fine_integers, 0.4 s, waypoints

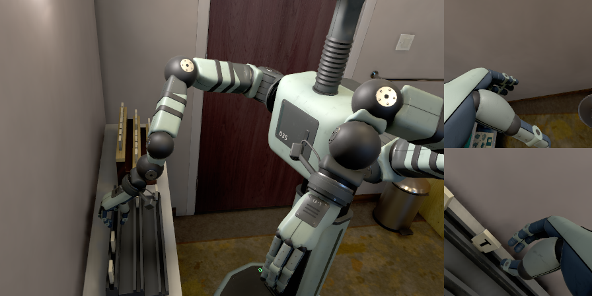R 601 -131 135, -1 0 -100, 94 -35 -1, 20, tips 12 23 105, 20 55 106, 5 56 105, -8 34 55. L 461 343 433, 0 0 -100, -96 -29 0, 81, tips 13 10 103, 18 -89 104, 3 -89 105, -11 -90 102. Base. Camera 767 573 862, -48 -68 -55, -85 52 10
60093,-13144,13534,-25773,-17941,112,1968,1231,2316,10461,1985,5516,10564,494,5573,10509,-814,3365,5542,46114,34345,43281,25208,-18713,15,8060,1262,1029,10332,1773,-8900,10427,337,-8949,10526,-1055,-9013,10209,0,0,0

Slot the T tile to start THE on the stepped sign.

62144,-10745,12959,-25836,-18002,84,1948,1250,2340,10463,1983,5523,10562,491,5580,10506,-814,3364,5552,46110,34331,43291,25209,-18716,12,8060,1262,1029,10332,1773,-8900,10427,337,-8949,10526,-1055,-9013,10209,-3,-1,2
